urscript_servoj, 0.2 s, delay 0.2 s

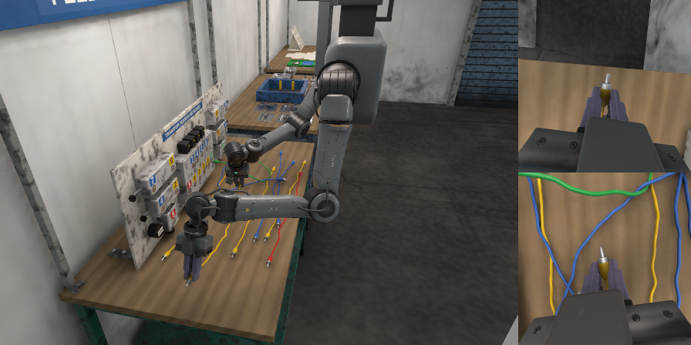R joints 26 -2 -63 75 24 -109 116, 424 -1 75, 4 -39 -92, -99 -11 0, 14. L joints -2 21 23 95 3 -91 60, 400 594 122, 4 39 -92, 100 -9 0, 14. Torso joints 592. Base. Camera 37 1250 871, 20 -85 -49, -97 -22 -2
servoj([0.4578, -0.0347, -1.0933, 1.3076, 0.4185, -1.9091, 2.0310]) # right
rq_move(216) # right
servoj([-0.0387, 0.3704, 0.3981, 1.6663, 0.0453, -1.5854, 1.0558]) # left
rq_move(217) # left
set_torso([0.592])
set_base([0.000, 0.000, 0.0000])

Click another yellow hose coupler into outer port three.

servoj([0.4917, 0.0757, -1.1067, 1.5533, 0.2466, -2.0063, 1.9325]) # right
rq_move(255) # right
servoj([-0.0496, 0.2805, 0.4533, 1.8887, -0.0705, -1.6793, 0.8484]) # left
rq_move(255) # left
set_base([0.000, 0.000, 0.0002])
